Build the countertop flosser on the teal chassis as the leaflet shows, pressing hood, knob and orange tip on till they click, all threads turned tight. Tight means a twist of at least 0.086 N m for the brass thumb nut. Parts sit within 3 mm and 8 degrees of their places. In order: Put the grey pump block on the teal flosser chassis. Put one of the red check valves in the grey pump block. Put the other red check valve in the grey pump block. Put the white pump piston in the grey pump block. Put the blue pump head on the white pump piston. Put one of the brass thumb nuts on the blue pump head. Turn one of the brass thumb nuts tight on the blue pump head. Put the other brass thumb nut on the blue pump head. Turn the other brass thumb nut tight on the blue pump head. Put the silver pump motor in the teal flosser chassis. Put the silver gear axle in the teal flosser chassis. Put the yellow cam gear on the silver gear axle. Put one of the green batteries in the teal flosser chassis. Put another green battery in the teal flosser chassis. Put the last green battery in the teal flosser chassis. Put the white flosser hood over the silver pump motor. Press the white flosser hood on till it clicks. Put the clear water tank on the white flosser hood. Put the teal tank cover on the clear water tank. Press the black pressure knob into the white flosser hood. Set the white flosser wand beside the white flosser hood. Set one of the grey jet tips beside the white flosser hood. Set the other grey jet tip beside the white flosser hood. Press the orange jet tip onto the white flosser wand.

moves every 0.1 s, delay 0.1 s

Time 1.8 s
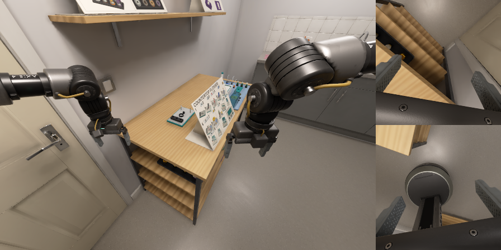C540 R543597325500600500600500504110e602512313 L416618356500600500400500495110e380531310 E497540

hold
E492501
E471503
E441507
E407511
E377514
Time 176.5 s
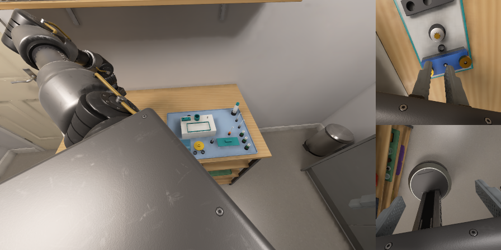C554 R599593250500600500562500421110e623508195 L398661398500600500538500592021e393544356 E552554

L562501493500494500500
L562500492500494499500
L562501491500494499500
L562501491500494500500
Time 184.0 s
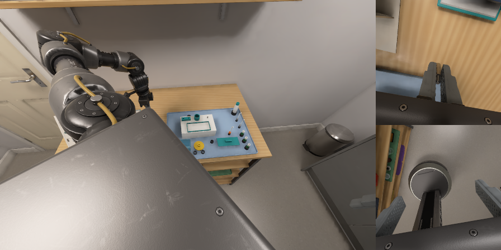C554 R599592250500600500562500421110e623508195 L434659396500600500489500599009e399556361 E552554

L439502508e480497479
L439502507e484495483
L439503506e487496487
L444505507e493499491
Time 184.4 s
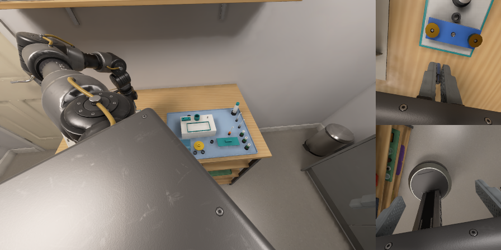C554 R599592250500600500562500421110e623508195 L411661399500600500489500599009e391555354 E552554

L451509506
L467512505
L481513502
L494508501
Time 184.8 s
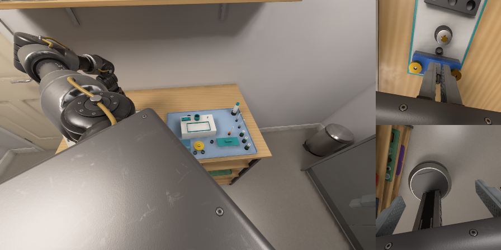C554 R599592250500600500562500421110e623508195 L395664401500600500489500599009e389555352 E552554

L498503500
L501500500500499500500
hold
hold
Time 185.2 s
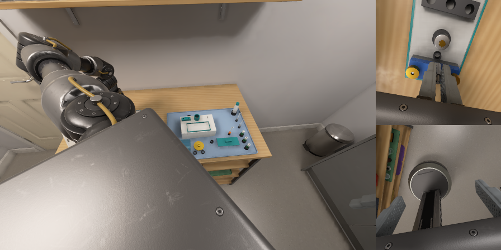C554 R598592250500600500562500421110e623508195 L393666401500600500488500599009e390556353 E552554

hold
L500508500
L500517499
L500522499
L500521500
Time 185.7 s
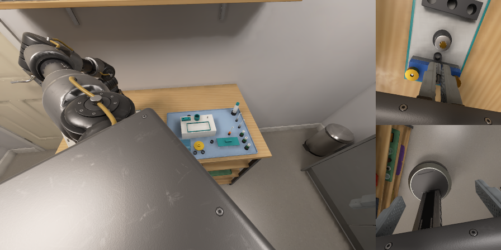C554 R598592250500600500562500421110e623508195 L394669401500600500488500599009e391556355 E552554

L500517500
L500512499e510500510
L499510499
L500509499
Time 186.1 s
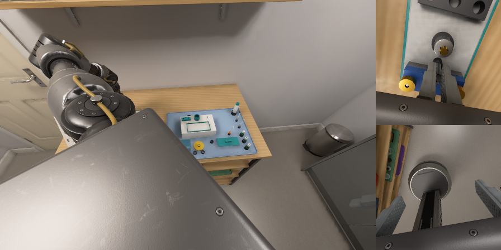C554 R598592250500600500562500421110e623508195 L393676401500600500488500599009e395558358 E552554

L500507500
hold
hold
hold
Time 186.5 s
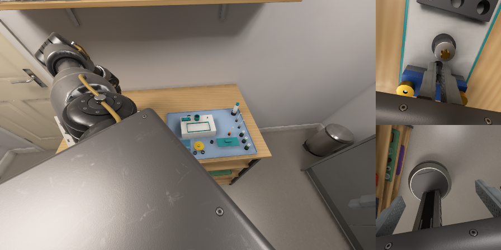C554 R598593250500600500562500421110e623509195 L393679401500600500488500599009e398559361 E552554

L500500500500501500512
hold
hold
hold
L500498500
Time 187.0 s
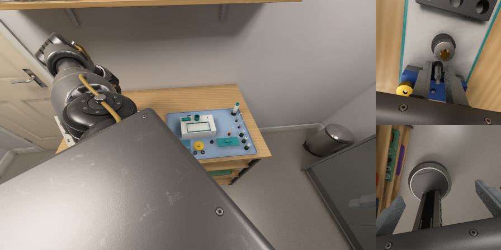C554 R598593250500600500562500421110e623509195 L393679401500600500489500599021e398559361 E552554

L500489499
Re499500500 L500477499e487488489
L500464499
L502457499500500500508
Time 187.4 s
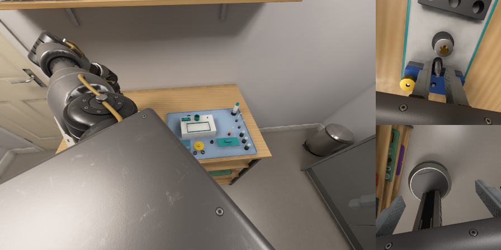C554 R598593250500600500562500421110e623508195 L393673400500600500489500599021e395557358 E552554

L511460498
L523470495
L539484492499503500500
L551493490499505500500
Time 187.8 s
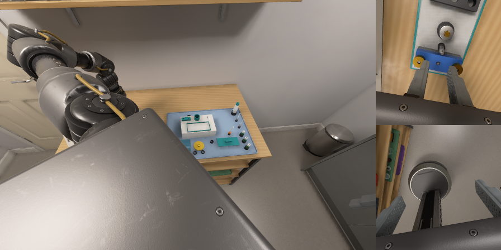C554 R599592250500600500562500421110e623508195 L399660400500600501489499599029e389551353 E552554

L559499489499507500500
L562500488500507500500
L561500487500508500500
L561500485500508500500
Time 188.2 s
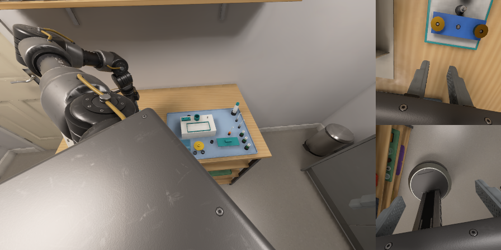C554 R598592250500600500562500421110e623508195 L420659395500600500497500600029e391551355 E552554

L560499483499508500500
L559500481499508500500
L559500479500509499500
L558500476500509499500
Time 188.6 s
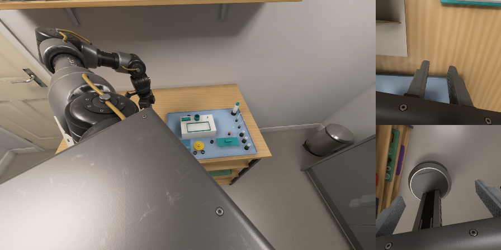C554 R598592250500600500562500421110e623508195 L443659389500600500508500600029e399554362 E552554

L558500474500508500500
L556500472499508500500
L555500471500508500500
L554500469500508500500e543512523
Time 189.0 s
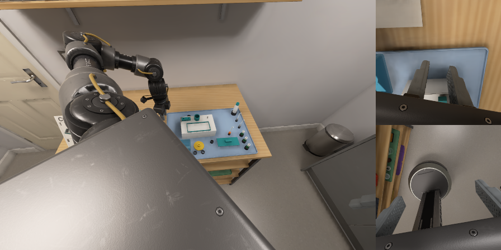C554 R598592250500600500562500421110e623508195 L464659379500600500519500598029e410560370 E552554

L554500467500508500500e548514522
L553499467500508500500e554512521
L551500465499508500500
L551500465499509500500e563511515
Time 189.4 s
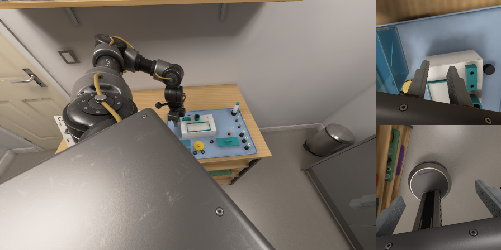C554 R598592250500600500562500421110e623508195 L484658367500600501529500596029e428565378 E552554

L552500464499509500500e570503513
L551501464500508500500e574498510
L548503468500506500500e571496505
L541507472500504500500e563500499
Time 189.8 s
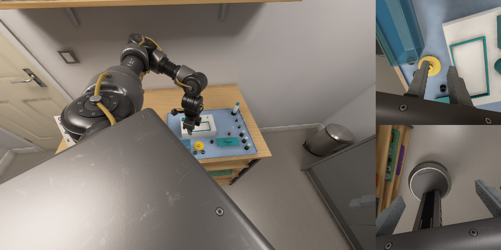C554 R598592250500600500562500421110e623508195 L504659353500600500539500592029e453567383 E552554

L527511482e543501497
L513514490e523505497
L503510497e507506498
hold
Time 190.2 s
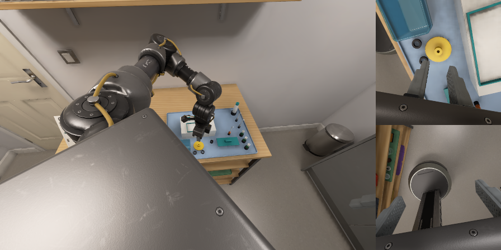C554 R598592250500600500562500421110e622508195 L513663347500600500541500591029e471567382 E552554

L499501500
hold
hold
L500507500
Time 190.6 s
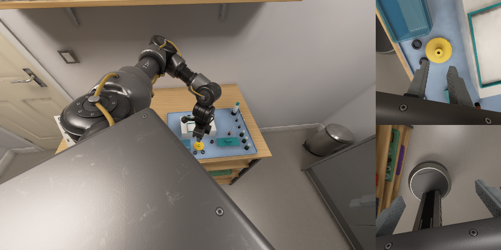C554 R598592250500600500562500421110e623508195 L513664347500600500542500591029e471568382 E552554

L500515500
L499527500
L500534501
L499538501
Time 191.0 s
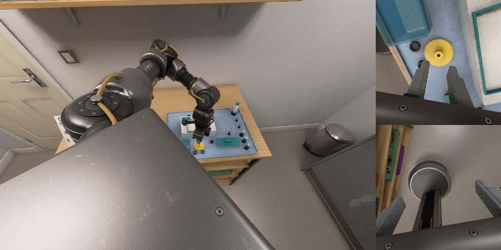C554 R598592250500600500562500421110e623508195 L513670347500600500542500591029e471571382 E552554

L500535500
L500527499
L500518500
L500509500
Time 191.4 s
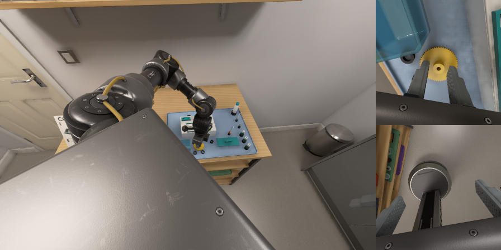C554 R598592250500600500562500421110e623508195 L513683347500600500541500591029e472580379 E552554

hold
hold
L500499500500500500483
hold
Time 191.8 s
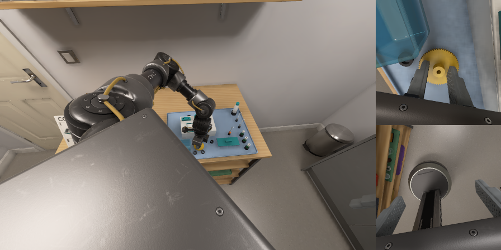C554 R598592250500600500562500421110e623508195 L513684347500600500542500591029e472582379 E552554

L500500500
hold
L500500500500500500493
hold
L500500500500500500493
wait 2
L500489500
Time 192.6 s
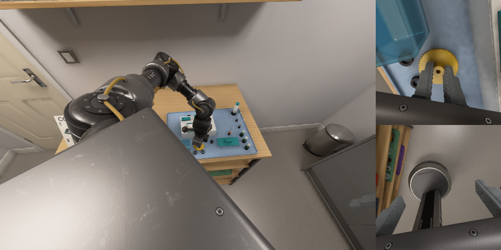C554 R598592250500600500562500421110e623508195 L513684347500600500542500591016e472582379 E552554

L500476500e501482505
L500459501
L498451501
L496451505500499500500
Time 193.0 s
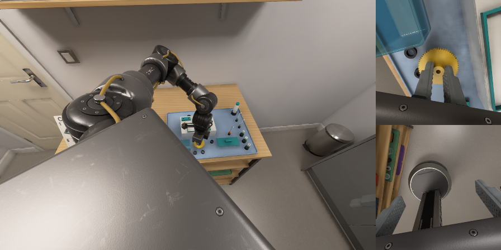C554 R598592250500600500562500421110e623508195 L513674347500600500542500591016e472576380 E552554

L491459510500497501500
L486467517500494501500
L481475524500492501500
L475484532500489500500
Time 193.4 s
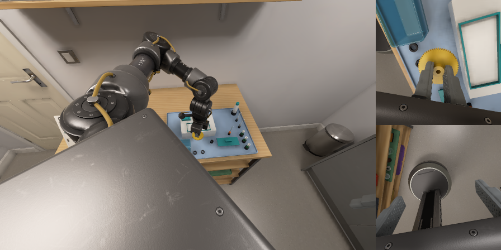C554 R598592250500600500562500421110e623508195 L509659352500600500537500593016e466566383 E552554

L470491538500487500500
L465497544500484500500e447491496
L461501547500482500500e447492493
L459504545501482500500e450493491
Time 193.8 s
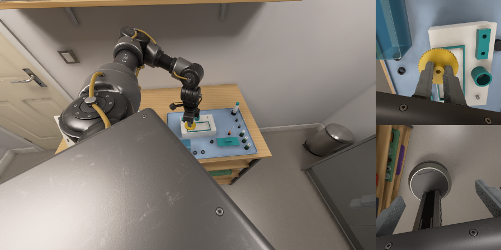C554 R598592250500600500562500421110e623508195 L498656366500600500520500598016e448561383 E552554

L460504541501483500500
L457504537501484500500
L453503534500483500500
L448503529500483500500
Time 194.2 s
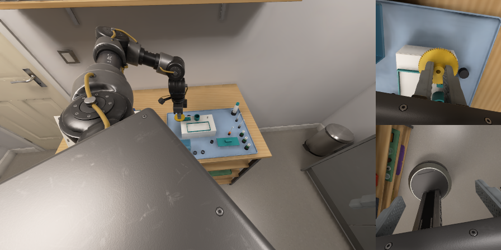C554 R598592250500600500562500421110e623508195 L482657382500600500498500600016e431560379 E552554

L446503526500482500500
L443504522500482500500
L441503520501482500500
L438503516501482500500
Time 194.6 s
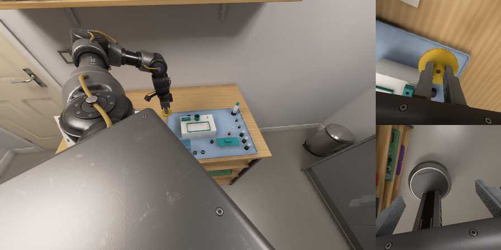C554 R599592250500600500562500421110e623508195 L462659391500600500474500597016e415559372 E552554

L437502513500481500500
L437502510500481500500
L436503508500481501500e471496476
L435503507500481501500e473498476
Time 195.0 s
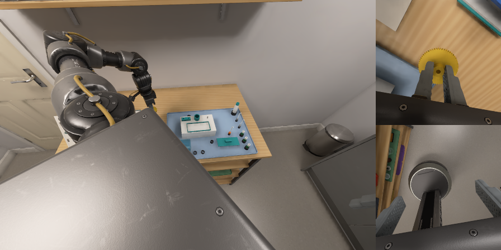C554 R599592250500600500562500421110e623508195 L438660396500600500452500588016e401557363 E552554

L436503506500482500500e476500478
L435503506500482500500
L436504506501482500500
L440506505501484501500
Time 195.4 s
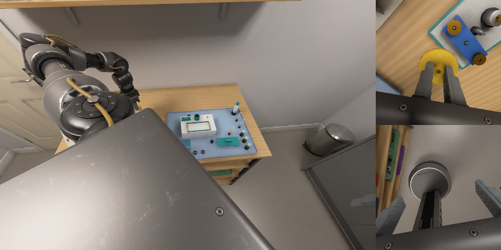C554 R599592250500600500562500421110e623508195 L413661399501600500432501573016e392556355 E552554

L447509505501487501500
L463512504500492500500
L479513502
L493509501
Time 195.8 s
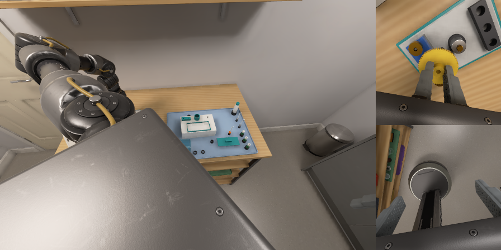C554 R599592250500600500562500421110e623508195 L395664401500600500422500562016e389555352 E552554

hold
hold
hold
hold
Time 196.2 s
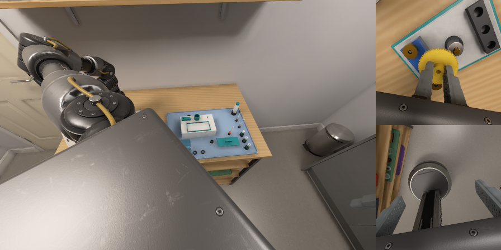C554 R598592250500600500562500421110e623508195 L394666401500600500422500562016e390556353 E552554

L500503500
L500507500
L500509500
L500510499
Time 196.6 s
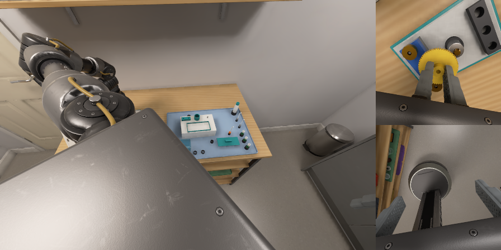C554 R599592250500600500562500421110e623508195 L394668401500600500422500562016e391556354 E552554

L500510499
L500509500
L500505500
L500502500
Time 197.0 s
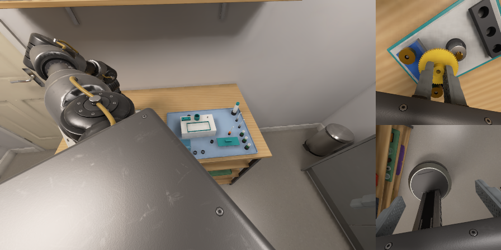C554 R598592250500600500562500421110e623508195 L394671401500600500422500562016e393557356 E552554

hold
hold
L500501500500500500513
hold
hold
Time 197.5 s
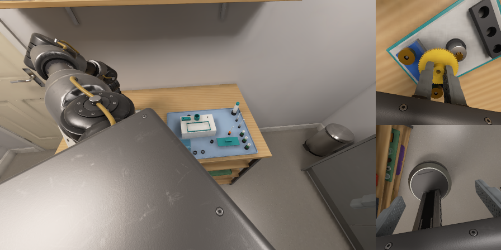C554 R598592250500600500562500421110e623508195 L394671401500600500422500562016e393557356 E552554

hold
hold
hold
L500494499
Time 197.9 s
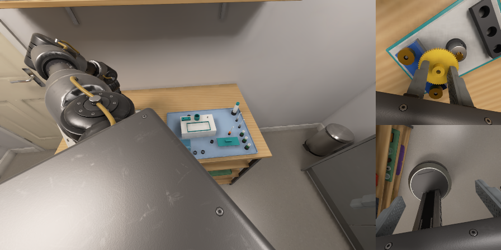C554 R598592250500600500562500421110e623508195 L394672401500600500422500562029e393557356 E552554

L500486499
L506480498
L517479497500502500500
L532481494500505500500
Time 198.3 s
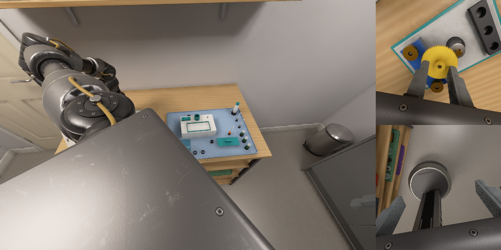C554 R599592250500600500562500421110e623508195 L396667400500600500422500562029e391556354 E552554

L546485492500508500500
L555490490500510500496
L560495489499513500500
L561497489499515500500
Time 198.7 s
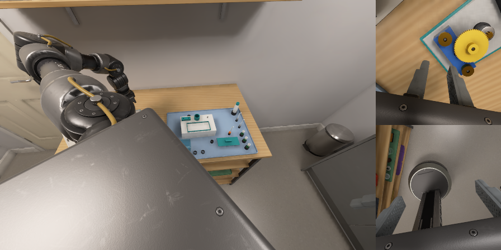C554 R598592250500600500562500421110e623508195 L413661397500600501429500570028e390555353 E552554

L562498489500516500500
L561497488500516500500
L561497488500516500500
L562497488499516500500
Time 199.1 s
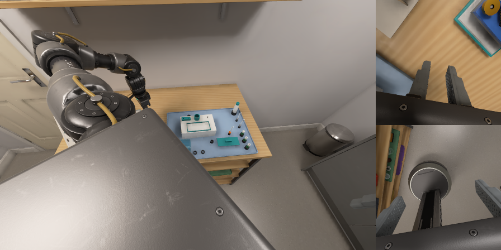C554 R598592250500600500562500421110e623508195 L436660393500600500445499583025e396556359 E552554

L562497488499515500500
L561498489500515499500
L561498488500515499500e541505526
L561497488500516500500e547502526
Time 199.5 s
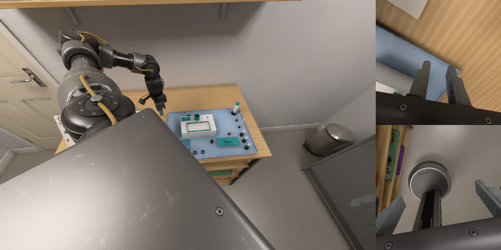C554 R598592250500600500562500421110e623508195 L459660389500600500463500593025e408558369 E552554

L561496489500516500500
L561497488500516500500
L561497488500515500500
L561497489500515500500
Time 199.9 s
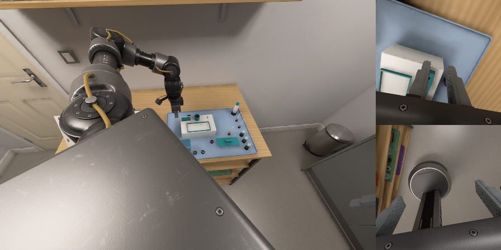C554 R598592250500600500562500421110e623508195 L482659384500600500483500599025e427560378 E552554

L561497489500515500500
L561497489500516500500
L561497488500516500500e560501506
L561497488500516500500e561499503
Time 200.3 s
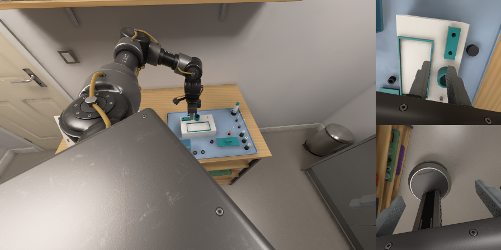C554 R598592250500600500562500421110e623508195 L505658380500600500503500600025e448562383 E552554

L561497488500515500500e560499499
L560498488500515500500e560500495
L561496489500515499500e559498492
L561498489500516499500
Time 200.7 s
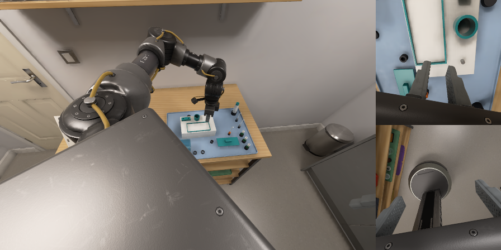C554 R598593250500600500562500421110e623509195 L528657375499600500523500597025e471562383 E552554

L561497489500516500500
L562496488500516500500
L561497488500515500500
L559499488500515499500
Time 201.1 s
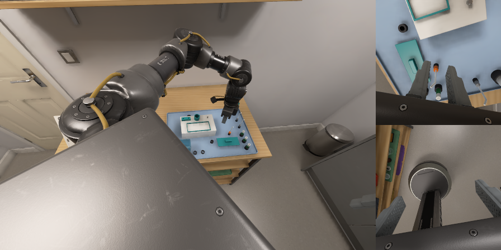C554 R598592250500600500562500421110e623508195 L551656371499600500543500590025e494561377 E552554

L556501489500514499500
L549505491501512500500
L543511492501510500500
L533519494501507500500
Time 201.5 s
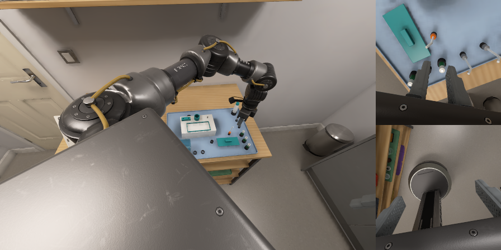C554 R598592250500600500562500421110e623508195 L572657367499600500558501582025e514562366 E552554

L524527495500506499500
L515528498
L507526499
L502518501
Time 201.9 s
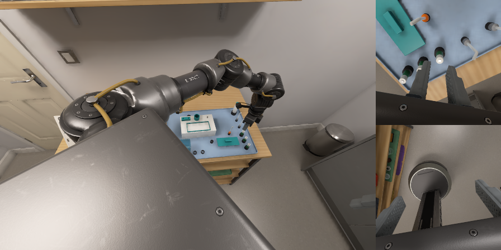C554 R598592250500600500562500421110e622508195 L580666365500600500563500577025e526569356 E552554

hold
hold
hold
L501505500
L501511500
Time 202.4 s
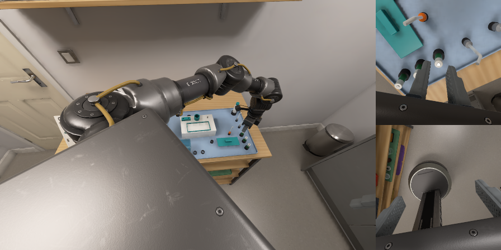C554 R598592250500600500562500421110e623508195 L580669365500600500563500577025e527572354 E552554

L500520499
L500522500
L499520500
L500513500
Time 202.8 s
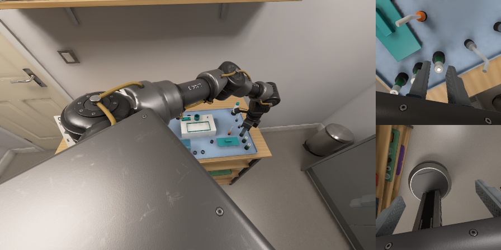C554 R598592250500600500562500421110e623508195 L580676365500600500563500578025e528577350 E552554

L500507499
hold
L500500501
L500499501500500500484
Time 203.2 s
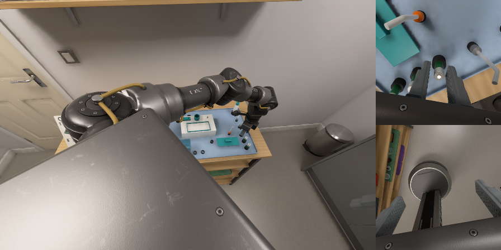C554 R598592250500600500562500421110e623508195 L581679365500600500563500577025e529580348 E552554

L500500501
L500500500
hold
hold
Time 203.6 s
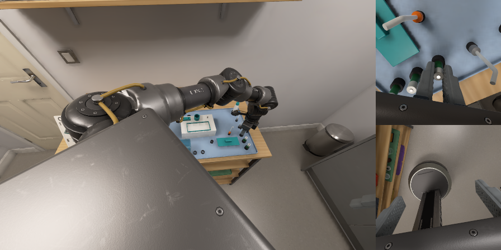C554 R598592250500600500562500421110e623508195 L581679366500600500563500578014e529580348 E552554

hold
hold
L500500500500500500490
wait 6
L500489500
L500476500e495478514
L500457500
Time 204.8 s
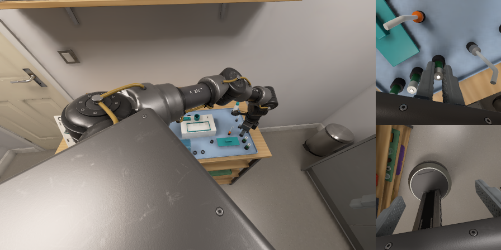C554 R598592250500600500562500421110e623508195 L581678365500600500563500577013e529579349 E552554

L498448499
L495447501
L490454501
L483463503500501501500
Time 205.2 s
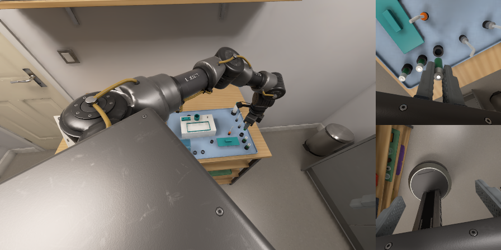C554 R598592250500600500562500421110e623508195 L580661366501600500563499577013e525565357 E552554

L476470505
L467479507
L459486508499501500500
L449494509499502500500e452491530
